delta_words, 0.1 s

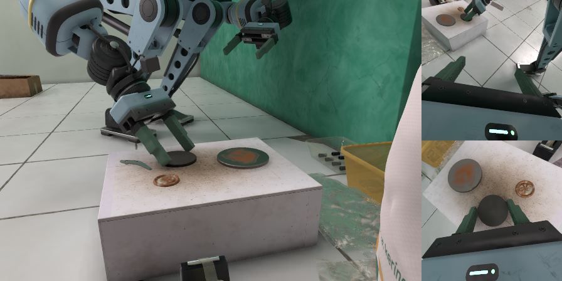R -66 189 512, 59 74 -32, -47 0 -88, 66. L 92 36 920, -62 52 -59, -72 -7 69, 110. Camera 310, -1 31 95, 100 2 0

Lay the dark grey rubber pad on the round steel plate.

R right 9 up 17 ccw 1 close 6
